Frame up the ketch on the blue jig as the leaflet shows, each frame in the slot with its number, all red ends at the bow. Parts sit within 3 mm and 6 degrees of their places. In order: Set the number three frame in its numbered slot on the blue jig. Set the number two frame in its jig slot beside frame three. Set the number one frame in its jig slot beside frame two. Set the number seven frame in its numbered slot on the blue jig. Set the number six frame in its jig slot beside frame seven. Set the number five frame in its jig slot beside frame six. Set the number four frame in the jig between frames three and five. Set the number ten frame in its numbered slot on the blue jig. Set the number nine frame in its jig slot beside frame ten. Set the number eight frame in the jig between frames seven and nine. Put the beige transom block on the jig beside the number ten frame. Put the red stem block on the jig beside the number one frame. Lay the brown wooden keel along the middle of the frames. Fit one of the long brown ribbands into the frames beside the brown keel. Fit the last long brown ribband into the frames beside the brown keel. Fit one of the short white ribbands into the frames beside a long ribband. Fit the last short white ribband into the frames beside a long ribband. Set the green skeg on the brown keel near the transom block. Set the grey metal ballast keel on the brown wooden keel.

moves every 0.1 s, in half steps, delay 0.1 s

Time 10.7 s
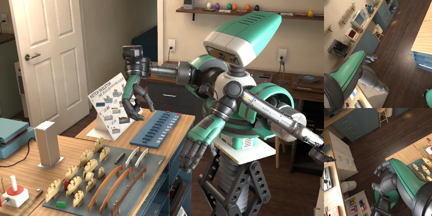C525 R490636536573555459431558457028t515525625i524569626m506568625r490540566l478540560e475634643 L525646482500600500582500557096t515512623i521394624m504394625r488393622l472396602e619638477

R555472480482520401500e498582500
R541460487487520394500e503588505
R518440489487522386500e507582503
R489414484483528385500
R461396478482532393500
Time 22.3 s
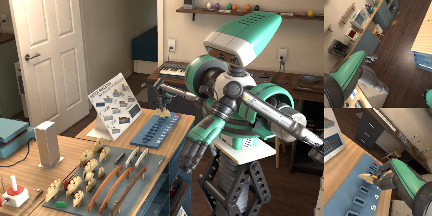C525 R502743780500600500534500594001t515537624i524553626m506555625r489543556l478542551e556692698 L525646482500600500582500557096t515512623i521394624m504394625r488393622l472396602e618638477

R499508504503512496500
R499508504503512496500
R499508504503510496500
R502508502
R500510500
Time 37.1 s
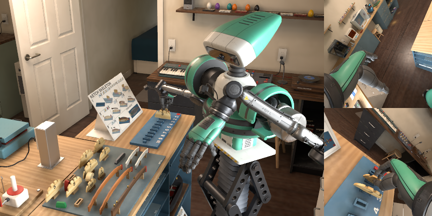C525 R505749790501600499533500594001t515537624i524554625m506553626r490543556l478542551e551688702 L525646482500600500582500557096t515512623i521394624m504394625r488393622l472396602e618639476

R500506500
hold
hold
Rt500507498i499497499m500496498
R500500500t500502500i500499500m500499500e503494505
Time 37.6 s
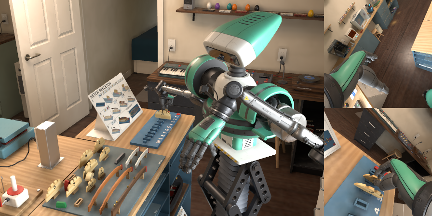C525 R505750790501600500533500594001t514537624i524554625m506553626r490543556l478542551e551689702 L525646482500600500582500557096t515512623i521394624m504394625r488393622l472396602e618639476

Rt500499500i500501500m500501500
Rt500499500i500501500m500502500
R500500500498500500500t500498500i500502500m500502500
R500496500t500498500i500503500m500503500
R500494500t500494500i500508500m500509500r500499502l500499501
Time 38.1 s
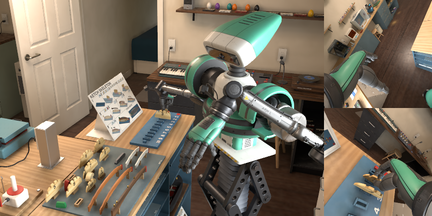C525 R505750790502600499533501594007t514534624i524556625m506556626r490543556l478542551e551688703 L525646482500600500582500557096t515512623i521394624m504394625r488393622l472396602e618638477

R500490500t500490500i500511500m500512500r500496504l501497503
R500476500t501493500i500509500r500499505l501498505
R498462498r500499503l500499503
R491456482500496500500i500502500m500502499r500501504l500500502
R482456464500490500500l500500502
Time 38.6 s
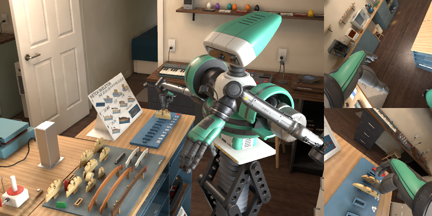C525 R504743789501600499532501595027t515526624i524568625m506568626r490541561l478539556e554687703 L525646482500600500582500557096t515512623i521394624m504394625r488393622l472396602e618638477

R469470437500482500500r500501503
R459488413500476500500r500500502l500500502
R453500402500472500500e536520472
R450502399498470500500r500499501l501500502e531516477
R450502399498472500500r500499501e522514478
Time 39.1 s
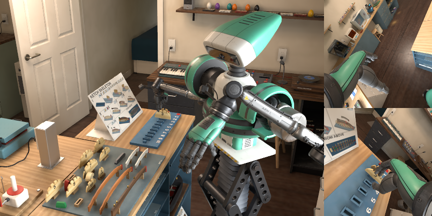C525 R495739769502600500513500599028t515525624i524568625m506569625r490541565l478539558e562691698 L525646482500600500582500557096t515512623i521394624m504394625r488393622l472396602e618638477

R450504399498472502500e518514479
R448504399498472502500e514512482
R450506399498470500500e507512485
R450504399498470500500e502510488
R450502399498472502500e498508491
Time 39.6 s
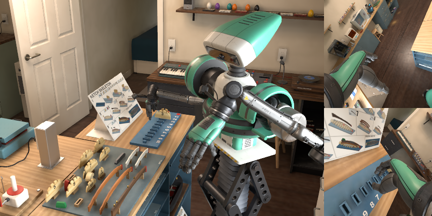C525 R480740739502600500484501599028t515525624i524568625m506569625r490540566l479539559e566695692 L525646482500600500582500557096t515512623i521394624m504394625r488393622l472396602e618638477

R448502399500472502500e493508495
R450502399500472500500e487508495
R450502399498472500500e480508496
R449502401498472502500e476508498
R449504401498472502500e472508499
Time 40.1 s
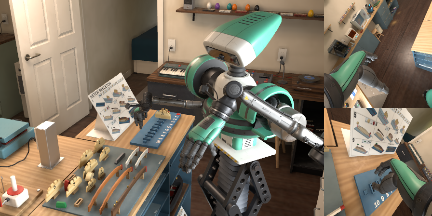C525 R467740712501600500459501591028t515525624i524568625m506569625r490540566l479539559e562697691 L525646482500600500582500557096t515512623i521394624m504394625r488393622l472396602e618638477

R450502399500472500500
R450500399500472500500
R452502399498470500500
R451502401498470502500
R449502401498472502500e449508492
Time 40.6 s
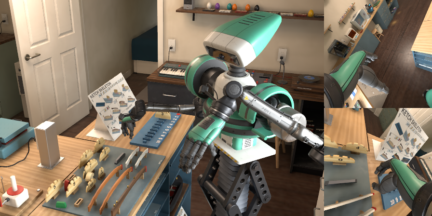C525 R453741685501600500436501577028t515525624i524568625m506569625r490540566l479539559e551700689 L525646482500600500582500557096t515512623i521394624m504394625r488393622l472396602e618638477

R450502399498472500500e443508489
R452502399500472500500e442508483
R452502399500472502500
R450500399498472502500
R450502399498472500500
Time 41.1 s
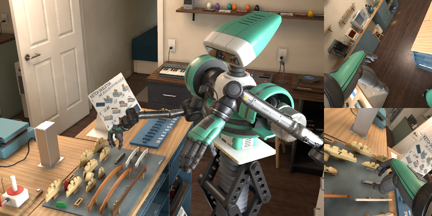C525 R440742657501600500418500558028t515525624i524568625m506569625r490540566l479539559e535703683 L525646482500600500582500557096t515512623i521394624m504394625r488393622l472396602e618638477

R451502401498472500500
R453502404498474502500
R456502410498476502500
R466506431500480502500
R476510453500486502500
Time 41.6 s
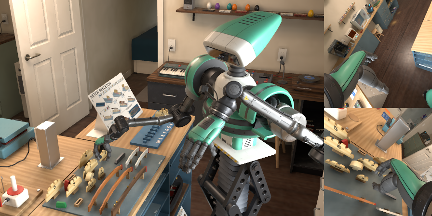C525 R428743633501600500407500537028t515525624i524568625m506569625r490540566l479539559e521704672 L525646482500600500582500557096t515512623i521394624m504394625r488393622l472396602e618638477

R488514475498492502500
R498514491
R502510500
R502506502500500500500
hold
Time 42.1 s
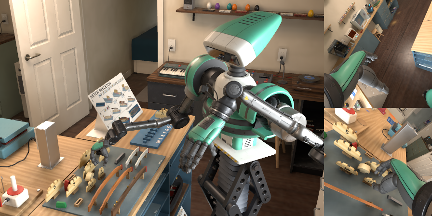C525 R426746630500600499406500534028t515525624i524568625m506569625r490540566l479539559e520705670 L525646482500600500582500557096t515512623i521394624m504394625r488393622l472396602e618638477

hold
hold
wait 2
R500510500t500505500i500495500m500496500
R500520498502500500500
R500530498t500505500i500495500m500496500
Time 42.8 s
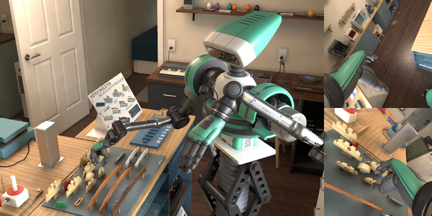C525 R426747630500600500406500534023t515528624i524565625m506567625r490540566l479539559e521705670 L525646482500600500582500557096t515512623i521394624m504394625r488393622l472396602e618638477

R500532500t500504500i500495500m500496500
R500528500t500504500i500495500m500496500
R500518500t500504500i500495500m500496500
R500508500t500504500i500495500m500496500
Rt500504500i500495500m500496500
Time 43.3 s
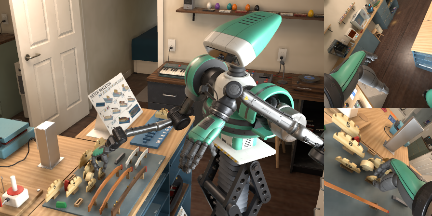C525 R426754630500600500406500534009t515534624i524558625m506560625r490540566l479539559e521706669 L525646482500600500582500557096t515512623i521394624m504394625r488393622l472396602e618638477

Rt500504500i500495500m500496500
Rt500505500m500496500
Rt500500499i499500499m500496500
Rt500499499i499500499m500495500
Rt500506498i499495499m500499499
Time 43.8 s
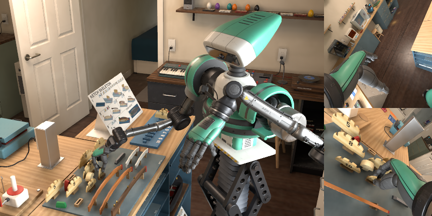C525 R426754630500600500406500534004t515536625i524555626m506555626r490540566l479539559e521706669 L525646482500600500582500557096t515512623i521394624m504394625r488393622l472396602e618638477

R500498500t501512497i499493498m500499498r500500498l500500498
R500486500t501516496i499492498m500498498r500500497e496496509
R502472502t501514496m500496498l501500497
R506460511500502500500i498492497m500495498r500500497
R513454527500506500500t501512496r500500497l501501498
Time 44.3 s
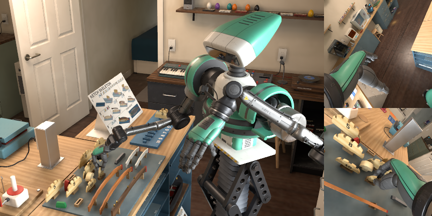C525 R427750630500600500406500534001t515538625i525554626m506556625r490540563l479539557e521705671 L525646482500600500582500557096t515512623i521394624m504394625r488393622l472396602e618639477

R526460554500514500500l500500498
R540472581500522500500m499494497r500500497l500500498
R547484598500526500500
R550490603500528500500r499501497l500501498
R550492603500528498500
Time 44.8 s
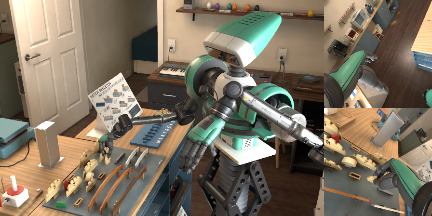C525 R436742649499600500413499550001t515538625i524553626m506556625r491540559l479539554e533703682 L525646482500600500582500557096t515512623i521394624m504394625r488393622l472396602e618639476

R550492603500528498500e558484539
R550494603500528500500t502512496i498492497r500501499l500501499e558484535
R550494603502528500500e560486528
R550494601502528498500e557488519
R550492601500528498500r500501499l500501499e554486514
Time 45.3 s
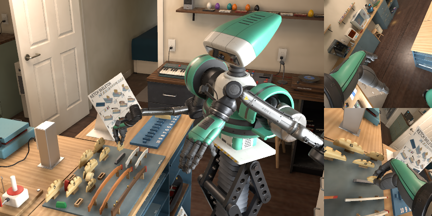C525 R449740677499600500429500570001t515538625i524553626m506556625r490542557l478541552e549699690 L525646482500600500582500557096t515512623i521394624m504394625r488393622l472396602e618638477

R550492603500528500500e553488510
R550494603502528500500e550490507
R548494601500526498500e544490504
R548492601500526498500e538488503
R550492601500528500500e534490502
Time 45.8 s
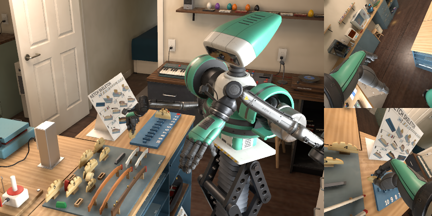C525 R463738704500600499449500586001t515538625i524553626m506556625r490542556l478542551e562696692 L525646482500600500582500557096t515512623i521394624m504394625r488393622l472396602e618638477

R550492603502528500500e528492501
R550494601502528498500e522492502
R548492601502528498500e516490503
R550492601500528500500e511492504
R550492601500526500500e507492507
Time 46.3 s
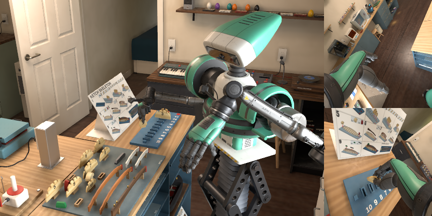C525 R476736732500600500473500596001t515538625i524553626m506556625r490542556l478542551e568694693 L525646482500600500582500557096t515512623i521394624m504394625r488393622l472396602e618638477

R550494601500526500500t503512496i497491496r500501500e502492511
R548492603502528500500e495490513
R548492601502528500500e491488515
R548490601500528500500e486486518
R548490601500528498500e482484521
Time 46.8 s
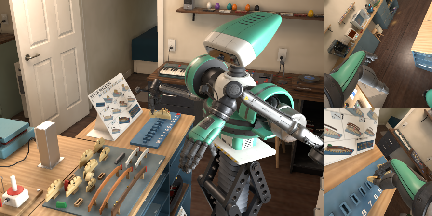C525 R490734759499600499498501600001t515538625i523553626m506555625r490543556l478542551e566691697 L525646482500600500582500557096t515512623i521394624m504394625r488393622l472396602e618638477

R548494601502528498500e477482524
R548494601502526500500
R548494601502526500500
R547506596502526500500
R542524589502524498500
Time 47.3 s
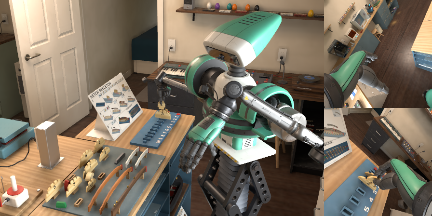C525 R503733787499600499523501597001t515538625i523553626m506555625r490543556l478542551e558685704 L525646482500600500582500557096t515512623i521394624m504394625r488393622l472396602e618638477

R529548562502518498500
R514562533502510498500
R506554511
R500534502
R498516500
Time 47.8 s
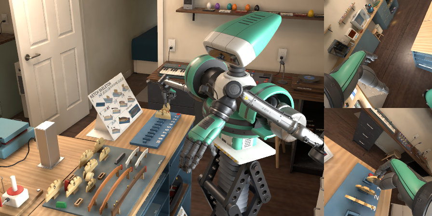C525 R509745799500600500534500594001t515538625i523553626m506555625r490543556l478542551e549684706 L525646482500600500582500557096t515512623i521394624m504394625r488393622l472396602e618638477

R500506500
hold
R500502498
hold
hold
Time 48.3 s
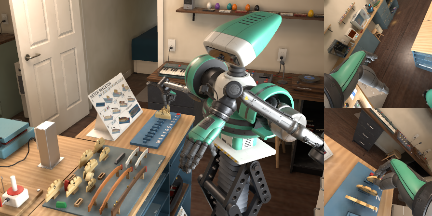C525 R509747799500600500534500594001t515538625i523553626m506555625r490543556l478542551e549684706 L525646482500600500582500557096t515512623i521394624m504394625r488393622l472396602e618638477

hold
R500502500500504500500
R500504502500508500500
R500506502500510500500
R500506502500508500500
R500506502500506500500
